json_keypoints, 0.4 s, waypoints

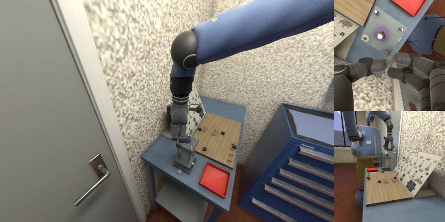R 533 43 228, 1 0 -100, -99 -12 -1, 5, tips 0 -16 159, 15 16 160, -15 7 159. Base. Camera 143 14 619, 81 17 -56, 20 -98 0
{"arm": {"points": [532.6, 43.6, 347.8, 545.7, 45.0, 227.9, 521.1, 42.0, 227.7], "thumb": [0.0, -15.9, 158.6], "index": [15.2, 15.8, 160.4], "middle": [-15.2, 7.0, 158.9]}, "base": [0.0, 0.0, 0.000]}

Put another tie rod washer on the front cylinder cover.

{"arm": {"points": [536.6, 44.2, 331.8, 547.8, 45.5, 211.9, 526.8, 43.0, 211.7], "thumb": [0.0, -13.3, 157.0], "index": [15.2, 11.6, 158.2], "middle": [-15.2, 7.3, 159.0]}, "base": [0.4, 0.1, 0.001]}
